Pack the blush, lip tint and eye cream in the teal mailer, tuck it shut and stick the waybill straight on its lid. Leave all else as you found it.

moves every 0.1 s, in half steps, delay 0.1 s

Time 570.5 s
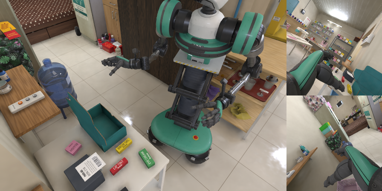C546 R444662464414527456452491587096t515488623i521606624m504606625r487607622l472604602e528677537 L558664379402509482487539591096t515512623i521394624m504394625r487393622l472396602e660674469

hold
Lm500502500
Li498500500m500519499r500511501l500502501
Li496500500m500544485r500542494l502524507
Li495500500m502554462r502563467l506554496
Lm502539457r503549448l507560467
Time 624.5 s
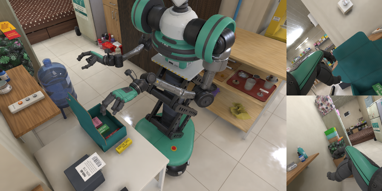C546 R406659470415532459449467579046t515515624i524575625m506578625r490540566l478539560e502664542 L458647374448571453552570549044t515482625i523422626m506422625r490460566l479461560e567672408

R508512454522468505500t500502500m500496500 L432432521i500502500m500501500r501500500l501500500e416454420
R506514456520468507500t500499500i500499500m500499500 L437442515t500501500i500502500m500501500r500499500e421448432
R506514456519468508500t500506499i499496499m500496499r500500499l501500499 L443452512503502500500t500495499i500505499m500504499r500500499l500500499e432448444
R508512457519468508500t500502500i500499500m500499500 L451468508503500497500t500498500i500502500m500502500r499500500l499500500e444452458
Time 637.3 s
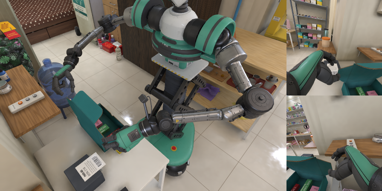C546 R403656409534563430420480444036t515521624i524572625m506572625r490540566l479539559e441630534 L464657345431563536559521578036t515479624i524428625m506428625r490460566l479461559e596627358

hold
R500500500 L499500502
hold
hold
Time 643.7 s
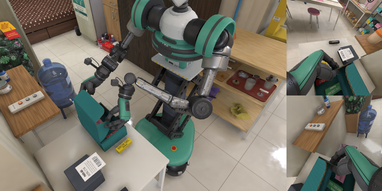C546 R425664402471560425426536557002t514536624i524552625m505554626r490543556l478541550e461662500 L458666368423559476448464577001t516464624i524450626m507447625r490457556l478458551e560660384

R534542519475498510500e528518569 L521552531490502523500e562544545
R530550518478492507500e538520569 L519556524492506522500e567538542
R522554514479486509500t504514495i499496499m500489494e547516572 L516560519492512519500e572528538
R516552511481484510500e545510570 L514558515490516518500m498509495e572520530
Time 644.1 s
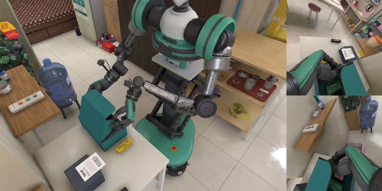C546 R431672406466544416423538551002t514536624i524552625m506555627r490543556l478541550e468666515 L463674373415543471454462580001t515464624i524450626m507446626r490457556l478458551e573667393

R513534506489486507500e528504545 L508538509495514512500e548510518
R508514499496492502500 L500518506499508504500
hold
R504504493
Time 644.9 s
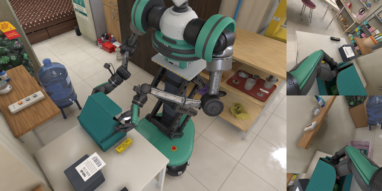C546 R432677408471536411417537542005t514535624i524554626m507556627r490543556l478541550e472666522 L465680375411535471459463583002t514464624i524450626m505445626r490457556l478458551e578670398

R500502497501480498500t500499500i500501500m500502500e499494520 L495506506503488500500e482512537
R498502496501480498500t500499500i500502500m500502500 L496504505503486500500
R500502497501482498500t500496499i500506499m500507499r500499501l500499501 L497504503503488500500
R502498510t501489500i500513499m499512499r500499502l500499503 L497504503503492500500
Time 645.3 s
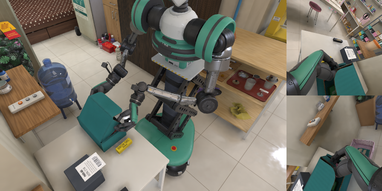C546 R432677408484536408413538531011t514532624i525557626m507558627r490543556l478541551e470664527 L465680375415535462450463578000t514463624i524450626m505445626r490457556l478458551e574672404

R503492521t501483500i500517499m499515499r500500505l501498506
R504488529t501483500i500523498m499516499r500499504 Lt505486496m500510495
R505488534t500486500i499516500m500516499r500498506
R504486535t500493500i499508501m500509500r500499505l500500502
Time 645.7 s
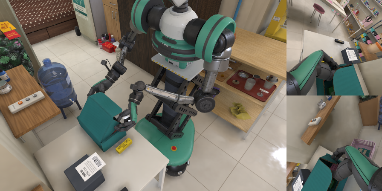C546 R433675413486537408412538528050t515514624i525580624m506577625r490541561l479539556e470661533 L465680375416536459447462576000t515463624i524451625m505446626r490457556l478458551e573672405

R503488534t500498500i499500501l500500502e507486535
R502492525504496501500r500500502e509490526
R500496518510492503500i500499500l500500502e502488520
R499496520516486506500e483476523
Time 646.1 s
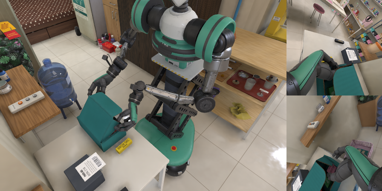C546 R434673419488538408411537527059t515510624i524583625m506584625r490540565l478539558e471658539 L465680375416536460447462576000t515463624i524451625m506446626r490457556l478458551e573672405

R498496524519482508500
R499492526523480510500
R499486526526478509500
R499482523526476509500
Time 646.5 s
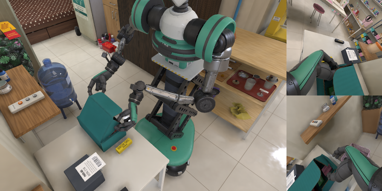C546 R435672424497552414406527520058t515510624i524583625m506584625r490540566l478539560e463650544 L465680375416536460448462576000t515463624i524451625m506446626r490457556l478458551e573672405

R500476518525474508500
R501470511526474506500
R502462504526472506500 Li498505498m500511494
R505456494523472507500e456458486
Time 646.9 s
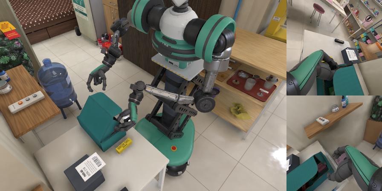C546 R435667428508567426402519506058t515510624i524583625m506584625r490540566l478539560e454638546 L465680375416536460448462576000t515463624i524450625m506446626r490457556l478458551e573672405

R507452485520472507500
R508448475522470508500
R509446465522470508500
R512446455522470508500
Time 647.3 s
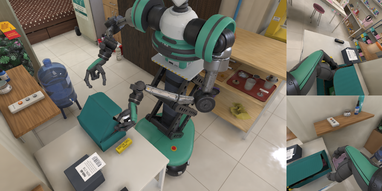C546 R437659426517577439402514490058t515510624i524583625m506584625r490540566l478539560e448635541 L465680375416536460448462576000t515463624i524451625m507447626r490457556l478458551e573672405

R514450446522470508500
R518456439521470510500e465506396
R519460435521470510500e466492392
R519468432522472511500e475488391
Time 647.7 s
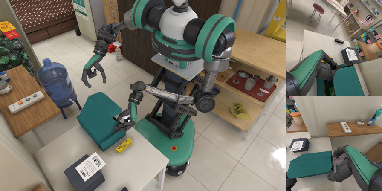C546 R440649416524587456405511471058t515510624i524583625m506584625r490540566l478539560e441639522 L465680375416536460448462576000t515463624i524451625m507447626r490457556l478458551e573672405

R519476432522474511500e483486394
R518484439521474513500 Li499504498m498511494
R517492446522474514500
R515500455524476515500
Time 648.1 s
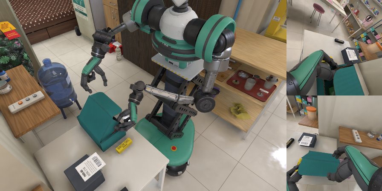C546 R445644402523595479413510452058t515510624i524583625m506584625r490540566l478539560e437634495 L465680375416536460448462576000t515463624i524451625m507447625r490457556l478458551e573672405

R511506462525478514500 Li499503499
R510512469525478514500
R510516477524478515500
R509518484523482517500
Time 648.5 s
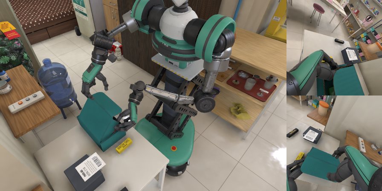C546 R447646395515599501421512440058t515510624i524583625m506584625r490540566l478539560e438630483 L465680375416536460448462576000t515463624i524451625m507447625r490457556l478458551e573672405

R505518488520484514500
R504516493516486511500
R503512497512490508500
hold
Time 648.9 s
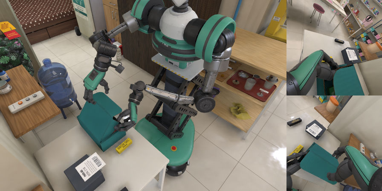C546 R448649393505599514426513434058t515510624i524583625m506584625r490540566l478539560e439628478 L465680375416536460448462576000t515463624i524451625m507447625r490457556l478458551e573672405

R500502500502498501500
hold
hold
R500510503497500503500
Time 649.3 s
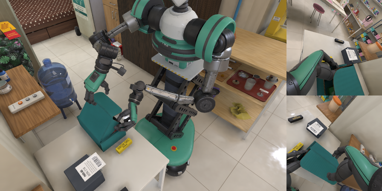C546 R448650393503598517428514432058t515510624i524583625m506584625r490540566l478539560e439628477 L465680375416536460448462576000t515463624i524451625m507447625r490457556l478458551e573672405

R502520507495500506500
R503526508493500508500
R501526508493500505500
R501528508495500503500
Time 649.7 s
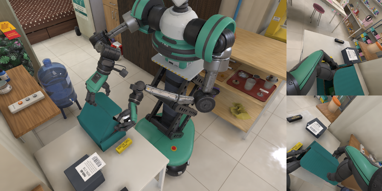C546 R448654394499599514427508432058t515510624i524583625m506584625r490540566l478539560e438630481 L465680375416536460448462576000t515463624i524451625m507447626r490457556l478458551e573672405

R500528506497500503500
R499524504
R500522503
hold
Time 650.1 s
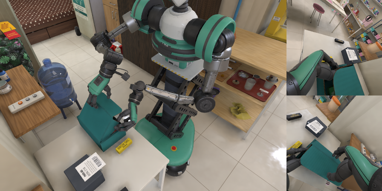C546 R448659395497599512427506432058t515510624i524583625m506584625r490540566l478539560e439632483 L465680375416536460448462576000t515463624i524451625m507447625r490457556l478458551e573672405

R500504500 Lt505485495m498511495
hold
hold
Lt503492498i500501500m500506497
L502500501t500499500i500499500m501500500
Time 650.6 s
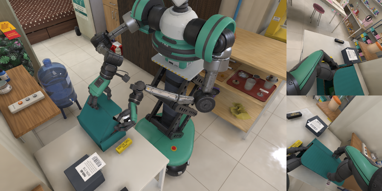C546 R448661395497599512427506432058t515510624i524583625m506584625r490540566l478539560e439633484 L465680375416536460448462576000t515464624i524450626m506446626r490457556l478458551e573672405

Lt500501500i500499500m500499500
L504498501t500502500i499499500m500499499
L515494507i500498500m500498499e514506515
L526488512500502500500t500503499i500498500m500498499e526510531
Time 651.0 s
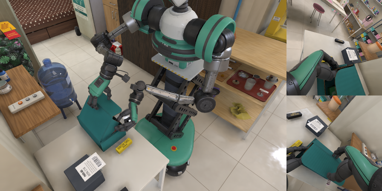C546 R448661395497599512427506432059t514510624i524583625m506584625r490540566l478539560e439633484 L466680376416536460448462576005t515466625i524448626m507443626r490457556l478458551e574672406

L532488509498506499500t500508500i501489501m500491500r500502503l500501503e538508530
Rt501500500 L531492498494512498500t500513500i500483500m499487500r500503504e545502518
L527498481490520497500t500509500i500485500r500502507l501502506e557494488
L524502468488528495500t500503500i499492499l500501504
